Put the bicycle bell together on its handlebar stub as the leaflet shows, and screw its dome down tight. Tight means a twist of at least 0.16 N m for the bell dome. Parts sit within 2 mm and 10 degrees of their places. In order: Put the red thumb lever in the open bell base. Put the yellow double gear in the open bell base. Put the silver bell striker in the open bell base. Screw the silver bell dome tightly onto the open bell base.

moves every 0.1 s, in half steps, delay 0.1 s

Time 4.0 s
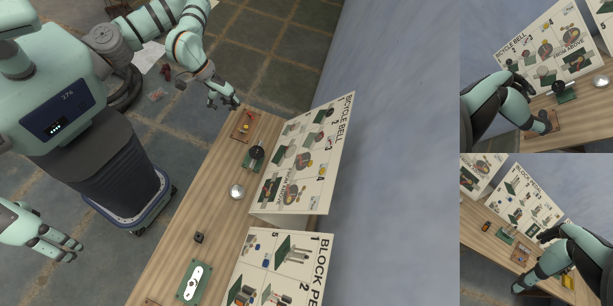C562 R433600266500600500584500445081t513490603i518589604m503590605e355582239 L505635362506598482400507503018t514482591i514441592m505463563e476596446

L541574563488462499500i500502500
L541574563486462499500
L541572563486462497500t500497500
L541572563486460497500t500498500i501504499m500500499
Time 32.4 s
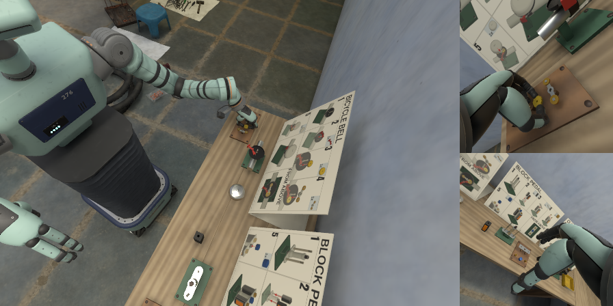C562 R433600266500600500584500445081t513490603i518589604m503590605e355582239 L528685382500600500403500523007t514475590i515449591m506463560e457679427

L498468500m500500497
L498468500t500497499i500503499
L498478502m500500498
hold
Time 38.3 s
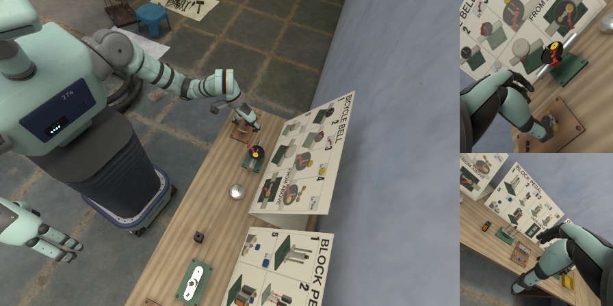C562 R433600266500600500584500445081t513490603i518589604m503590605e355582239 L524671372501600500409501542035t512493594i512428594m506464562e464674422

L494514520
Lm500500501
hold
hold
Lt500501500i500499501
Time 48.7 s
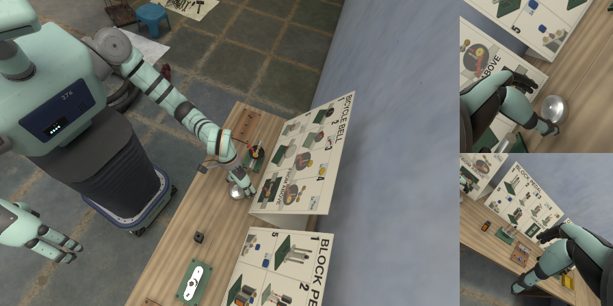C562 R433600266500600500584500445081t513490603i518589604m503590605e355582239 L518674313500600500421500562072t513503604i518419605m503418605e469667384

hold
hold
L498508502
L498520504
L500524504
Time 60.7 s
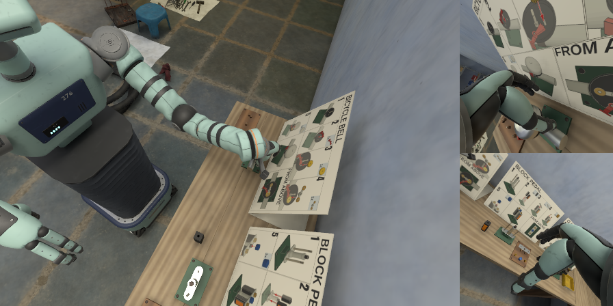C562 R432600265500600500584500445081t513490603i518589604m503590605e355582239 L543664339500600501420501440059t512497604i518425605m504425605e471654370

L441498580
L451500582
L445502534t493492500
L440502471t498497500
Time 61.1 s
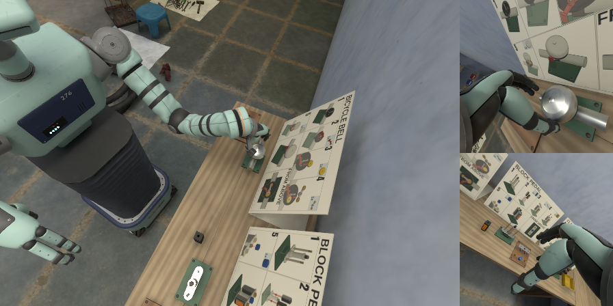C562 R432600266500600500584500445081t513490603i518589604m503590605e355582239 L531663354501600499419501441061t513498604i518425605m504425605e462667371

L487500441
L541496433t501500500e541448489
L554496422e553432488
L545496419i502508501e542430481
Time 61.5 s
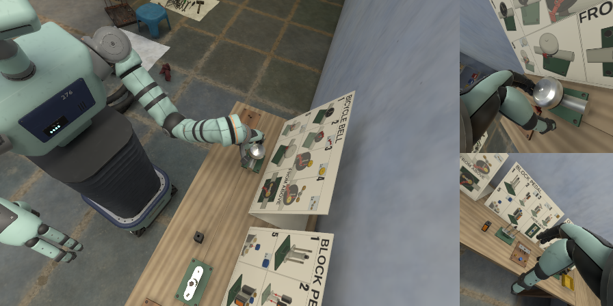C562 R433600266500600500584500446081t513490603i518589604m503590605e355582239 L532664342500600501420501440065t512497604i517418604m503419605e465658366

L550496472i501506501m501509500e544448507
L557494535i500501500m500506500
L511496563m500501500
L454498571
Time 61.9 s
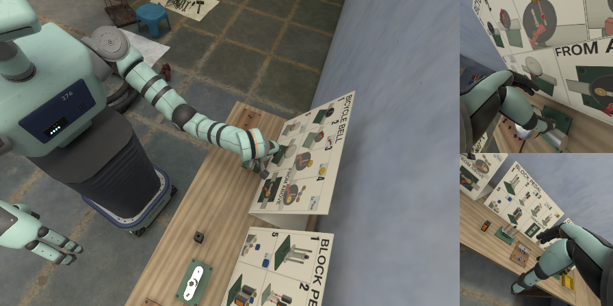C562 R432600265500600500584500445081t513490603i518589604m503590605e355582239 L543664339500600501420501440059t513496604i518425605m503425605e471654370

L441498580
L451498582
L445502534t492492500
L440502471t497497500e459514465
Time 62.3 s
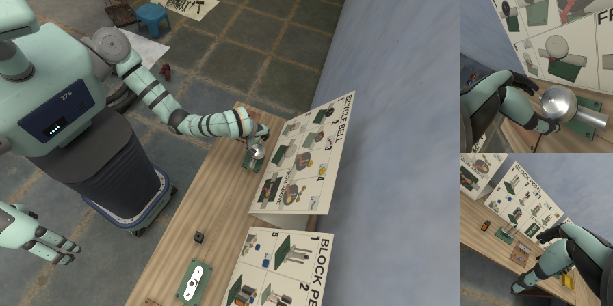C562 R432600266500600500584500445081t513490603i518589604m503590605e355582239 L531663354501600499419501441061t513498604i518425605m503425605e461667371

L487498441t500499500e498480472
L541496433e541448489
L554498424
L538498423i502508501
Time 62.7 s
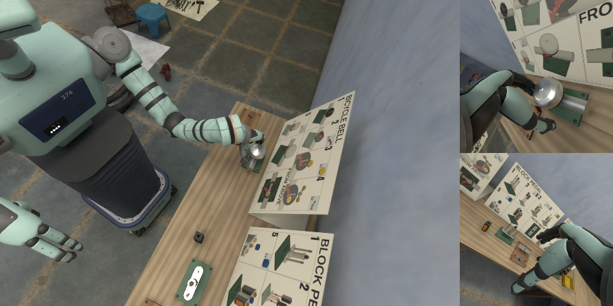C562 R433599266500600500584500446081t513490603i518589604m503590605e355582239 L532664342500600501420501440065t512496604i516418604m502419605e465658366

L509500489t500501500i501507501m501509500
L489498563i500502501m500508501
L487498563i500499500m499507500
L492498529
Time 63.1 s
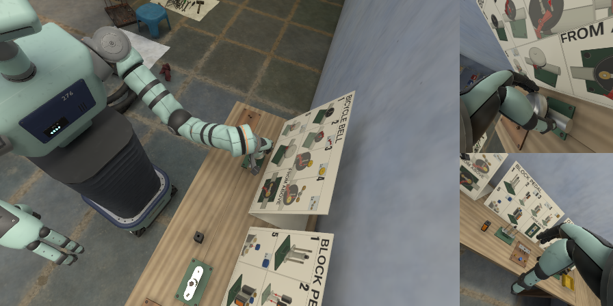C562 R433600265500600500584500445081t513490603i518589604m503590605e355582239 L534664342500600501419501441060t513497604i518425605m504424605e465661369

Li500499500m500501500
L500498500m500498500
Lm500497500
hold
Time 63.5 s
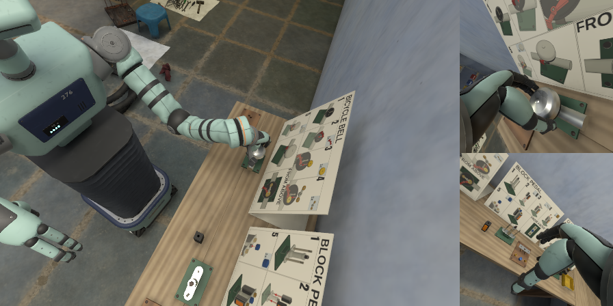C562 R433600266500600500584500445081t513490603i518589604m503590605e355582239 L534664344500600500419500441060t513497604i518424605m503426605e465661369

L521496492
L563494471e555436510
L551496484
L488498527
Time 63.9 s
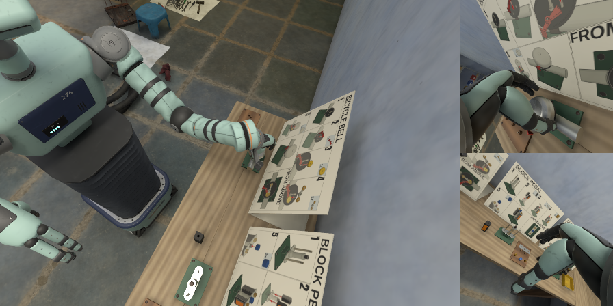C562 R432600266500600500584500445081t513490603i518589604m503590605e355582239 L542664340500600501420501441061t512498604i518424605m503425605e472653370

L445496562496500500500
L445496588
L449496566t491493501
L438500503t494492500
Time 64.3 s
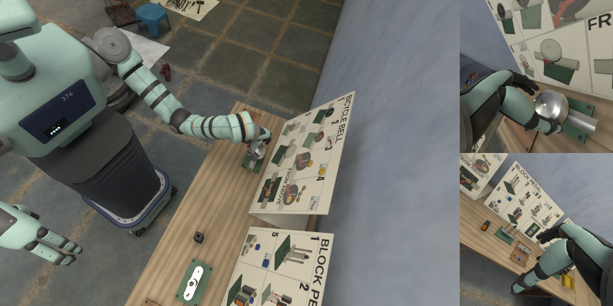C562 R432600265500600500584500445081t513490603i518589604m503590605e355582239 L532664352501600499420500441064t514500604i518424605m503425605e463666372

L460502453t499497500
L519498433t501500500e523462484
L552496428
L549496416i502507501
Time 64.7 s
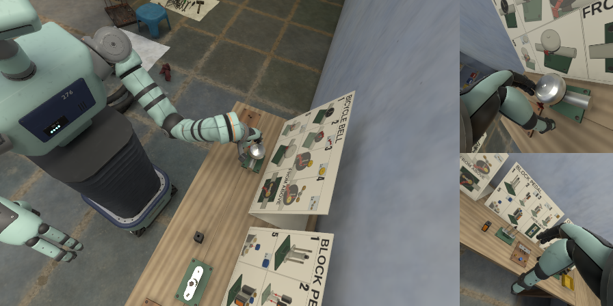C562 R433600266500600500584500446081t513490603i518589604m503590605e355582239 L531664344500600501420500440064t512496604i516417604m503422605e464660367

L545496441i502509501
L560494507i500503500m501509500
L538494553m500503500
L479496567i500499500m500501500
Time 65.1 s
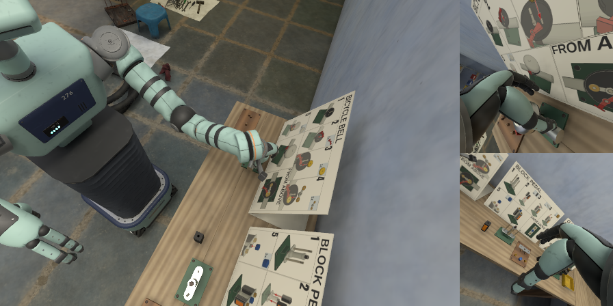C562 R432600265500600500584500445081t513490603i518589604m503590605e355582239 L542664337499600501420500440059t512497604i518426605m503425605e472652369

L444498574i500499500m500499500e466572523
L449498588
L449500562t493492500
L436502499t494491500
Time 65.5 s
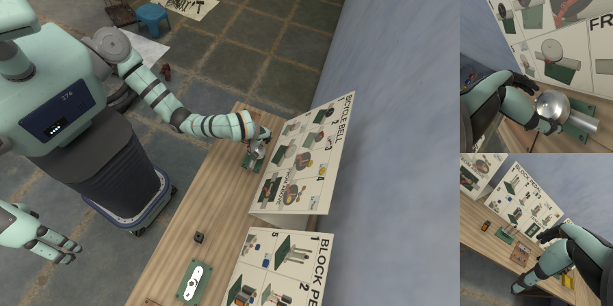C562 R432600265500600500584500445081t513490603i518589604m503590605e355582239 L532664353501600499420500441064t514501604i518425605m503424605e463666372

L460500453t499497500
L519496437t501500500
L552496430e551440492
L549496412
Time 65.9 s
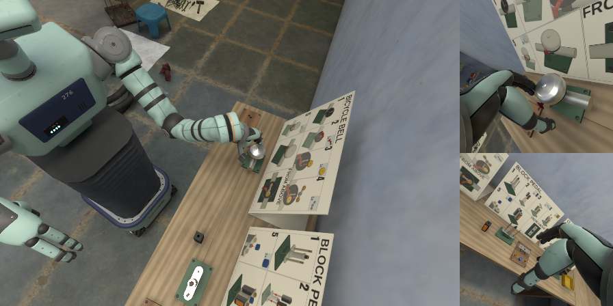C562 R432599266500600500584500446081t513490603i518589604m503590605e355582239 L530664344500600500420500440063t512496604i514418604m503423605e464660367

L549500438i502508501
L562498503i501504501m502510501
L538494553i500501500m500504500
L476494568m500501500
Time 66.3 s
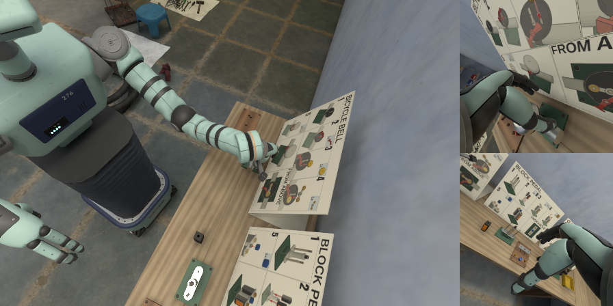C562 R433600265500600500584500445081t513490603i518589604m503590605e355582239 L542664337499600501420500440059t513496604i518425606m504424605e472652369

L442496576i500499500
L449498588e468562530
L449502564t492495501e469546518
L438504501t491493501
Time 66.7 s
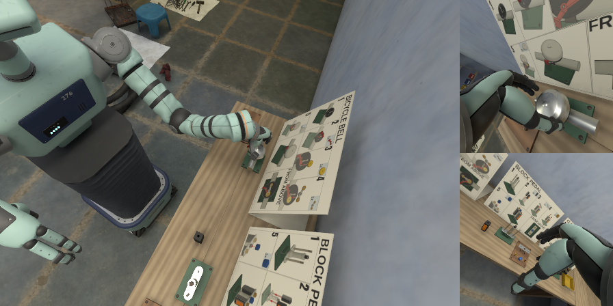C562 R432600265500600500584500445081t513490603i518589604m503590605e355582239 L532664352501600499420500440063t516500604i518424606m503425605e463666373

L460502453t497498500
L519496435t499500500
L552496428
L549496414i502505500
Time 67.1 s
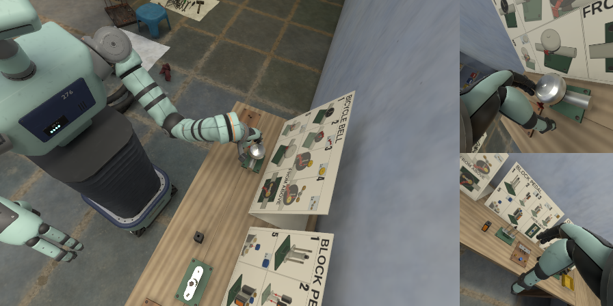C562 R433600266500600500584500446081t513490603i518589604m503590605e355582239 L530664344500600500420500440064t512497605i515418604m503423605e464660367

L524498448498494498500i502509501e527454488
L495498532498480498500i501504500m502510500
L484496569498478498500t500496500i501505500m500499500
L488496545i500505500m498498500
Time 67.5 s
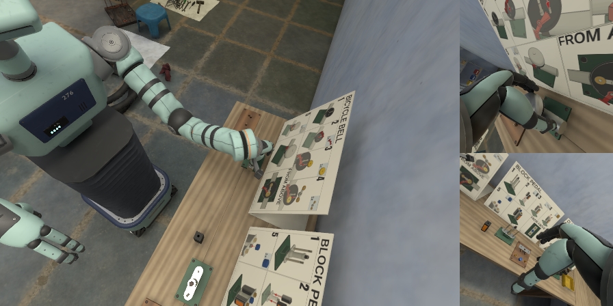C562 R433600265500600500584501445081t513490603i518589604m503590605e355582239 L535665340500600500426500433061t512497605i518426605m505421605e465658366

Lt500496500i499501500
L498498504500498500500t500496500
L500498500500514500500t500497500i499503500m500503500
L500498500500546500500t500490500i500509500m500506500
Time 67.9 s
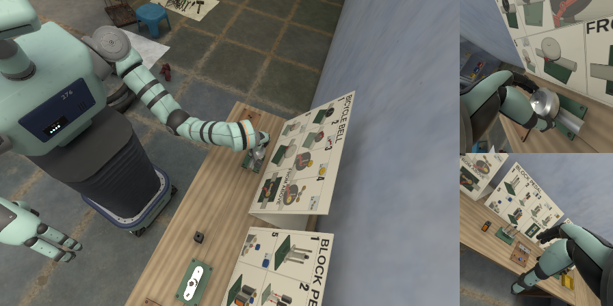C562 R433600266500600500584500445081t513490603i518589604m503590605e355582239 L534664344500600500427500431059t513494605i518426605m503418605e465659367

L498498504500566500500t500484498i500514499m500508500e521530566
L498498506500572500500t500483498
L500498506500574502500t498482498i500515499m500505500
L500498506500574502500t495483498i500515499m500504500
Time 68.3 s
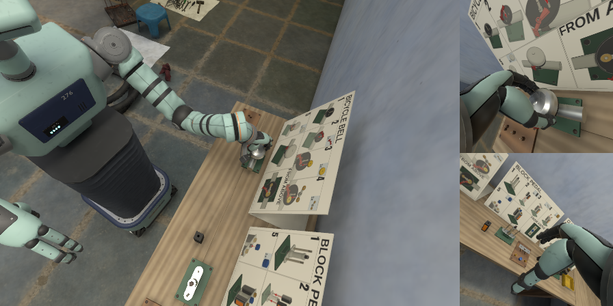C562 R433600266500600500584500445081t513490603i518589604m503590605e355582239 L534665343500600500404500473051t518491604i517428605m503426605e469665382

L498496506500558500500t491483498e521502564
L498496506500530500500i501515499
Lt488484497
hold
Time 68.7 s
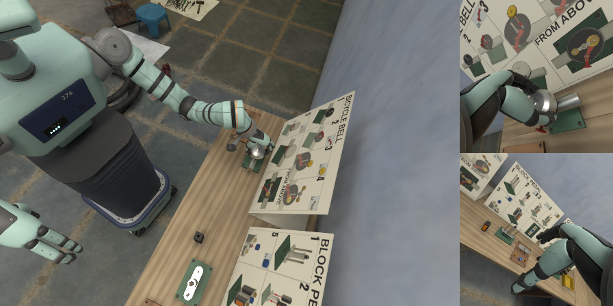C562 R433600265500600500584500445081t513490603i518589604m503590605e355582239 L534665343500600500400500505048t520489605i518430605m503427605e472666389

Lt486485497m501503500
Lt493493500i500507500m500502500
L501496510500504500500t501500500i499500500m500501500
Lt500501500i500499500m500499500
L499498510500500500500t499501500i500498500m500498500
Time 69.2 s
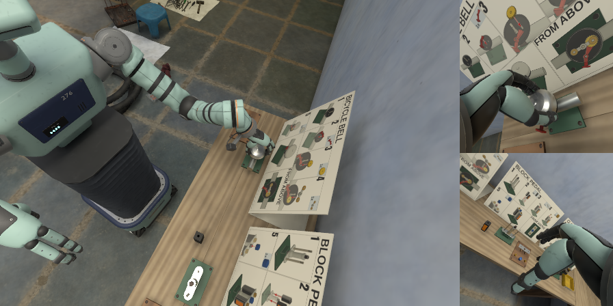C562 R433600265500600500584500445081t513490603i518589604m503590605e355582239 L534665343500600500400500507050t522491605i518429606m503427605e472666390

L500492506t498501500i500498500m500497500
L500482504t498502500i500498500m500496500
L500476502t495510500i499492500m500492500
L498474502t492513500m500492500
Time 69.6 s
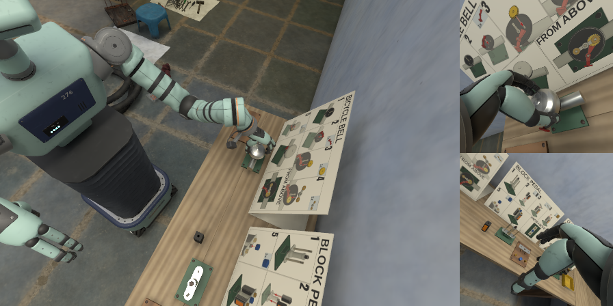C562 R433600266500600500584500446081t513490603i518589604m503590605e355582239 L534662344500600500400500506056t521493605i519426606m503423605e472664388

L494468506t493509500m500496500
L487458511
L472450522t498499500m500501500
L453448538
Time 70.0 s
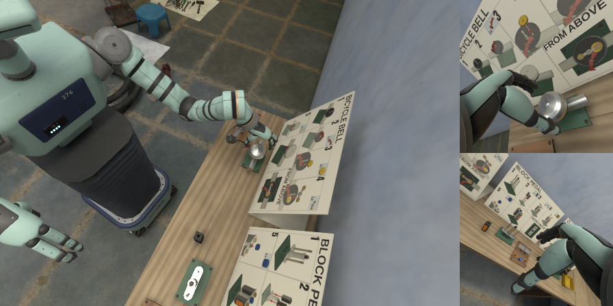C562 R433600266500600500584500445081t513490603i518589604m503590605e355582239 L532655346500600500400500506073t514504605i518419606m503418605e471663383

L438452551500500500500e450512422
L431460559e428502392
L431474559e428488396
L440484551504498502500t499500500e444482425
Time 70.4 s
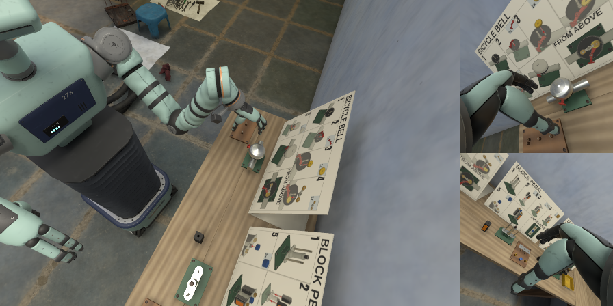C562 R433600266500600500584500445081t513490603i518589604m503590605e355582239 L519646356501600498400501507073t513503605i518419606m503418605e457664363

L459490535e467486457
L481494517e489492483
Le500498498
hold
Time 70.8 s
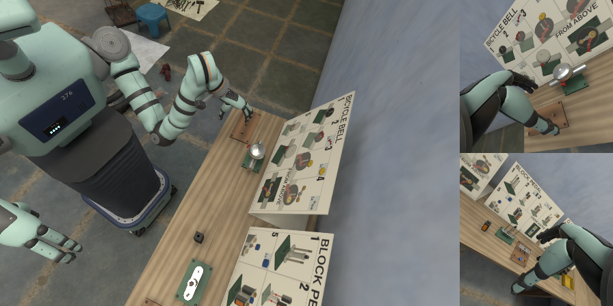C562 R433600266500600500584500445081t513490603i518589604m503590605e355582239 L512645362500600499400500506073t513503605i518419606m503418605e453662357

L500496502
hold
hold
hold
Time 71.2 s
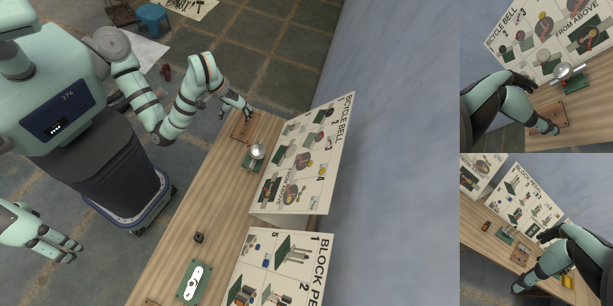C562 R433600266500600500584500445081t513490603i518589604m503590605e355582239 L512645362500600500400500506073t513503605i518419606m503418605e453662357

hold
hold
hold
hold
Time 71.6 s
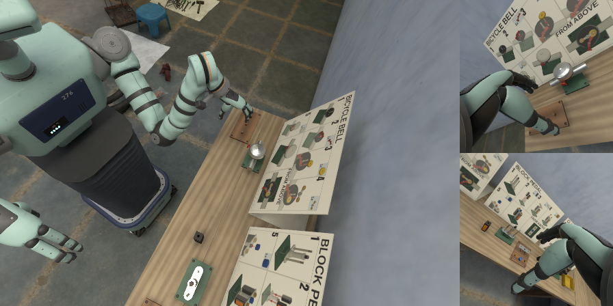C562 R433600266500600500584500445081t513490603i518589604m503590605e355582239 L512645362500600500400500506073t513503605i518419606m503418605e453662357

hold
hold
hold
hold
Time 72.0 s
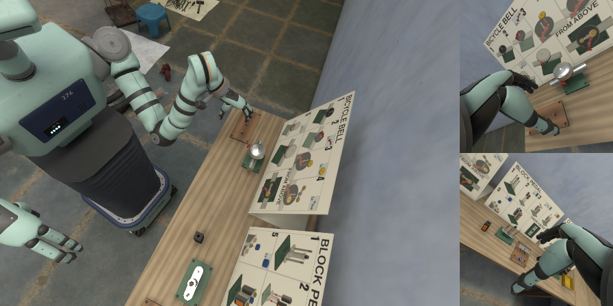C562 R433600266500600500584500445081t513490603i518589604m503590605e355582239 L512645362500600500400500506073t513503605i518419606m503418605e453662357

done
